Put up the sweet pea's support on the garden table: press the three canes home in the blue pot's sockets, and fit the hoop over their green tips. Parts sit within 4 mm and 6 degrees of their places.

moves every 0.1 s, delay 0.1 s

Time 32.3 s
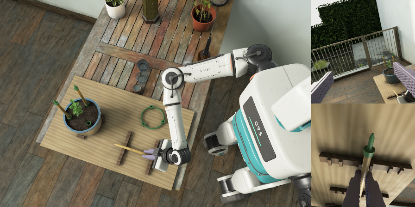C568 R483814312444581518469500405010e513731369 L557679227410510542543511590128e621747191

R497476501493507499500
R493468503487513499500
R488463506481519499500
R482459508475523498500
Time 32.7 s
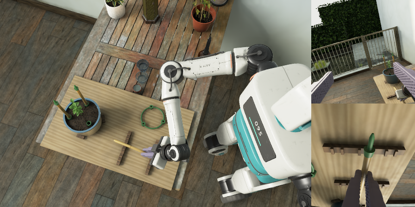C568 R481802313447584513455486412010e511726378 L557679227410510542543511590128e621747191

R477458509472526498500
R473457511471528498500
R470458513470529498500
R467458514469529498500
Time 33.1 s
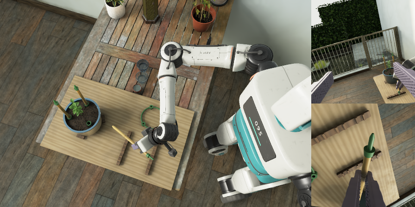C568 R470783317452587497425457450010e513722396 L557679227410510542543511590128e621747191

R465459514469529498500
R463460515470529499500
R462461515470529499500
R461463516470528498500
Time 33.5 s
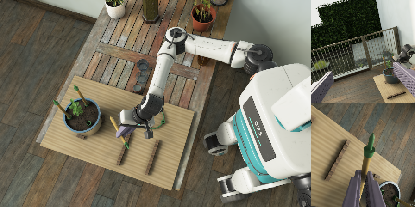C568 R455765324448582479415449510010e517722409 L557679227410510542543511590128e621747191

R460465517470528498500
R458470518470528499500
R457475519472527499500
R458482519474525499500
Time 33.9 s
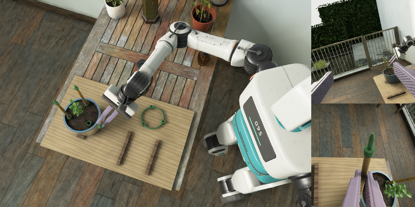C568 R437751332438571467430469564010e520724414 L557679227410510542543511590128e621747191

R461490518476523499500
R469497514481518500500
R477501511487513500500
R485502507492508500500
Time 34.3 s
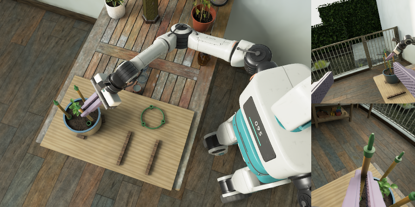C568 R422747340428561466454495589010e521727413 L557679227410510542543511590128e621747191

R492502503496504500500
R497501501
hold
hold
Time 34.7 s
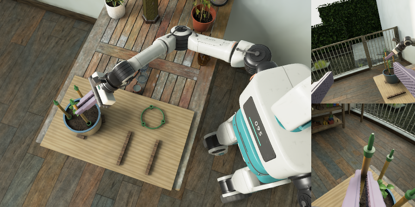C568 R418747341426559467459500591010e521728413 L557679227410510542543511590128e621747191

R501504500
R501507500
R501512500
R501516500
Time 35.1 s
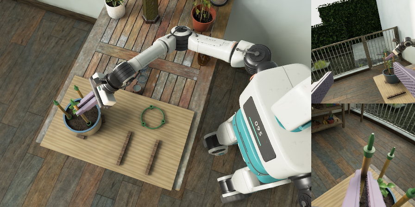C568 R419751341427559467459500591010e521729413 L557679227410510542543511590128e621747191

R501521499
R500525500
R500528500
R500529500e503508501
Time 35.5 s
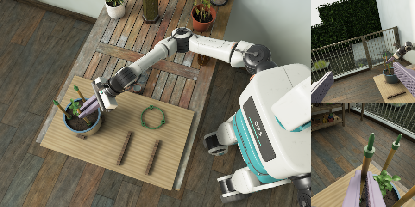C568 R419761341426559467459500591010e523734414 L557679227410510542543511590128e621747191

R500526500500500499500
R500521501501500498500
R501516500501500498500
R502519501501500497500
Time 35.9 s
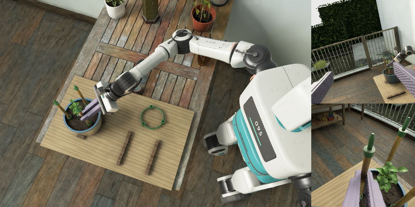C568 R419767341426559467459500591010e524735413 L557679227410510542543511590128e621747191

R501520501
hold
hold
R501513501501500497500
R500506501500500498500
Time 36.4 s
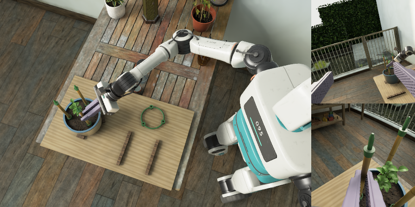C568 R419767341426559467459500591010e524736414 L557679227410510542543511590128e621747191

R500502500500500499500
R501498500
R500497500
hold
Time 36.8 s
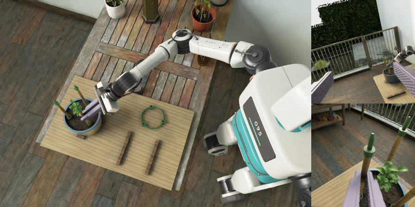C568 R419767341426559467459500591010e524736414 L557679227410511542543511590128e622747191

hold
R501499500500500500513
R501501500
hold
hold
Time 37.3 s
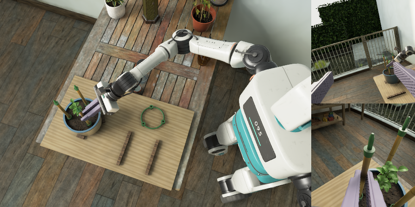C568 R419767341426559467459500591023e524736414 L557679227410510542543511590128e621747191

hold
hold
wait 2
R503498502
R506495503
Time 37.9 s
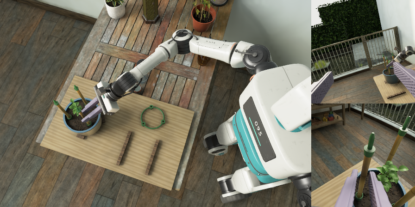C568 R419767341426559467459500591023e524736414 L557679227410510542543511590128e621747191

R513492506
R521490509500500499510
R530490512501499498500
R537494513501498498534
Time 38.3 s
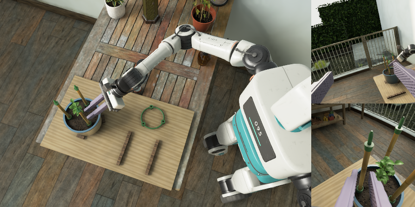C568 R428763345427560467459500591023e528734422 L557679227410510542543511590128e621747191

R543502514502496497500
R548509515503495495540
R551515515503495494540e526486530
R551520514503495494540e527484528
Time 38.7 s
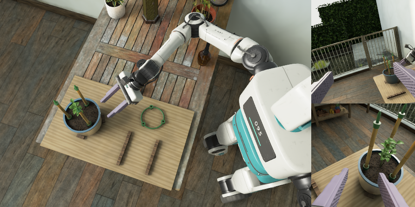C568 R449766351433565465453499588082e539729435 L557679227410510542543511590128e621747191

R551524513503494495531
R552528513503494494524
R551530512503494494500
R548531511504495494500
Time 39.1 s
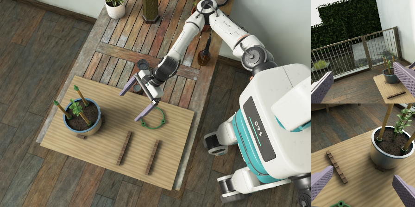C568 R472777356441572463446499584127e552723445 L557679227410510542543511590128e621747191

R544534510503495495500
R540535508502495495500
R533536506502497496500
R525535503502498498500
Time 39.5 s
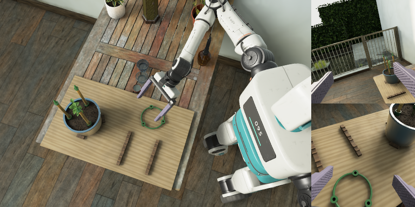C568 R489793360448577462441500581127e559719448 L557679227410510542543511590128e621747191

R516531500
R508526499
R502517499500500499500
R500509499
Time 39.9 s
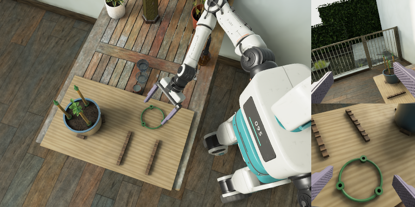C568 R494804360450578462440500580127e559723448 L557679227410511542543511590128e621747191

R499504499
hold
hold
hold
R498505498
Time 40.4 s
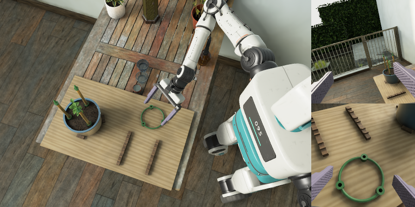C568 R493805359450578462440500580127e558724447 L557679227410510542543511590128e621747191

R496512496
R494519495
R493522494
R494519495
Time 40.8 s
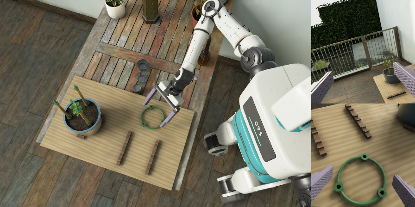C568 R491811358450578462440500580127e556730445 L557679227410510542543511590128e621747191

R496512496e494507495
R498506498
hold
hold
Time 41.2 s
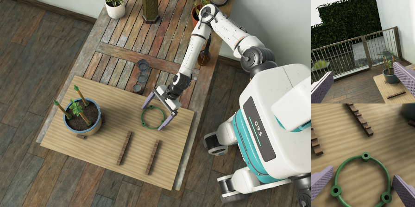C568 R490816356450578462440500580127e554733443 L557679227410510542543511590128e621747191

R500500501500500500460
R500500501500500500460
R500500500500500500460
R500500500500500500460
R500500500500500500490
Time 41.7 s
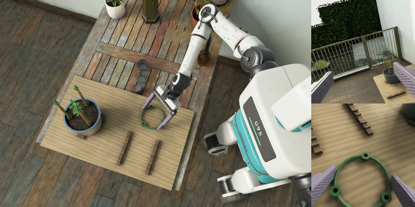C568 R490816356450578462440500580117e554732443 L557679227410510542543511590128e621747191

R500500500500500500490
R500500500500500500490
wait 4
R500496500
R500490500
R497481500500501500500
R494472500
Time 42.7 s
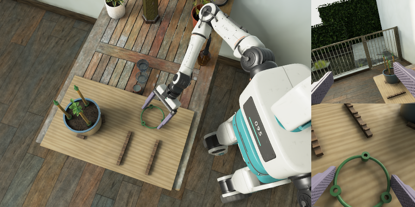C568 R489811356450578462440500580117e554730444 L557679227410510542543511590128e621747191

R489463501500503500500
R484457501500504500500
R480453500500505500500
R475452501500506500500
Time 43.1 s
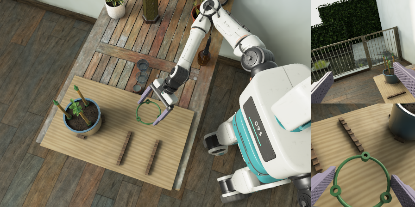C568 R483793357448578465445500584117e553725445 L557679227410510542543511590128e621747191

R471452500500507500500
R469452500500507500500
R467452499500507500500
R465453499500507500500e475498484
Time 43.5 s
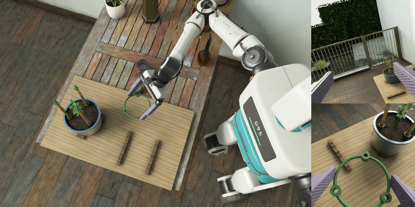C568 R469771357445578471454500589117e546725441 L557679227410510542543511590128e621747191

R464455499500507501500
R463456498500507501500
R461458497500507500500
R459459497500507500500
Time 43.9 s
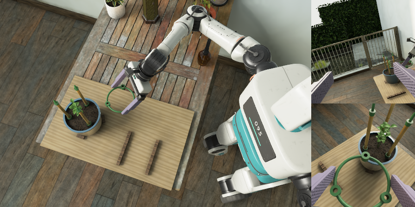C568 R453752357442578477464501593117e533723431 L557679228410510542543511590128e622747191

R457462496501507501500
R455464495501507501500
R453470495500507501500
R451476494500507502500
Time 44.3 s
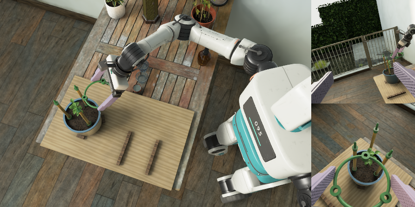C568 R433736355441579483473501596117e520717415 L557679227410510542543511590128e622747191

R451486494500505502500
R454495494500504501500
R462503495
R470507496
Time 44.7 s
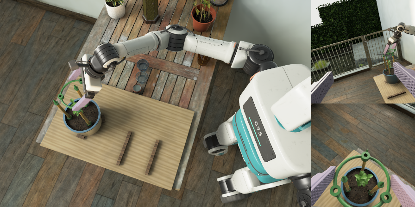C568 R414733352440579486479501598117e512711398 L557679227410511542543511590128e622747191

R480508499
R489506500
R495504501
hold
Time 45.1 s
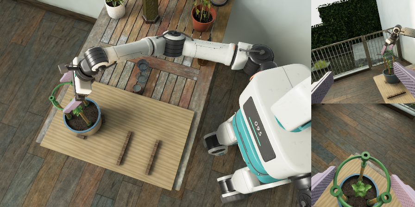C568 R409735352439578487479500598117e511710394 L557679227410510542543511590128e622747191

hold
R500500500
hold
R500501500
R501503499
R501506500
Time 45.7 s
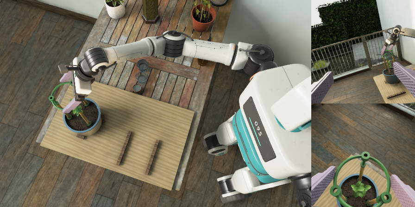C568 R409736352439578487479500598117e511711394 L557679227410510542543511590128e621747191

R501508500
R500510500
R500511500
R500512500
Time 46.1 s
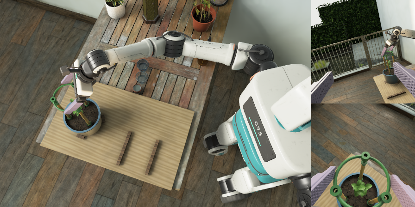C568 R409740352439578487479500598117e512713395 L557679227410510542543511590128e621747191

R500513500
R500511500
R500507500
hold
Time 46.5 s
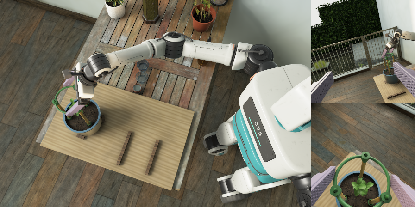C568 R409744352439578487479500598117e512716396 L557679227410510542543511590128e621747191

hold
hold
R500501500500500499511
R500500500
hold
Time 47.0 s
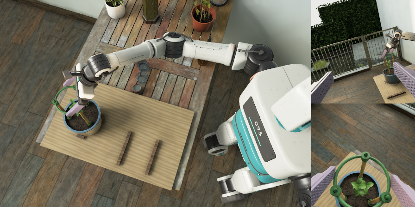C568 R409744352439578487479500598125e512715396 L557679227410510542543511590128e621747191

R500499500
hold
hold
R501497501
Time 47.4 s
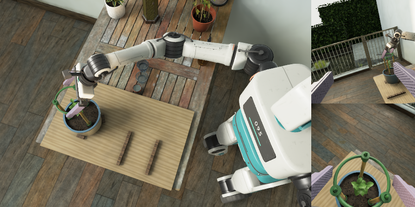C568 R409744352439578487479500598128e512715396 L557679227410510542543511590128e621747191

R504494501
R509489502
R514484503
R521478505
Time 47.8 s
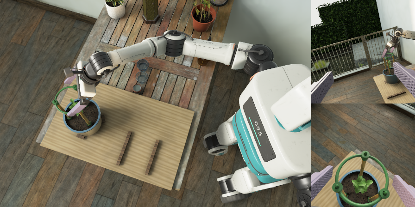C568 R413740352439578487479500598128e513714399 L557679227410510542543511590128e621747191

R526474506
R529472507
R531471507
R529473507
